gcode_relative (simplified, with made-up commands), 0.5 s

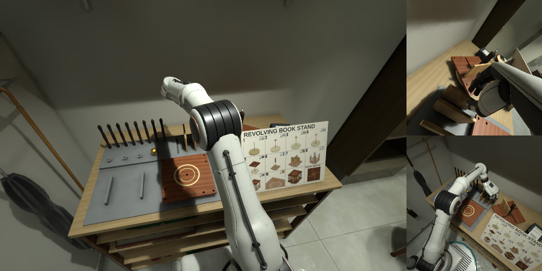R 730 2 966, -1 -2 -100, 1 -100 2, 22, tips 21 45 176, 34 88 178, 9 88 178, -14 57 94, -30 55 85. Base. Camera 24 141 1568, 72 -14 -67, -19 -98 0

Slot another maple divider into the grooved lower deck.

G91 G1 X-0.8 Y-0.6 Z-26.7 A0.0 B0.0 C0.0 S9.0
M100 (thumb) 0.8 6.9 0.0
M100 (index) 0.1 -6.0 0.1
M100 (middle) 0.0 -9.1 -0.9
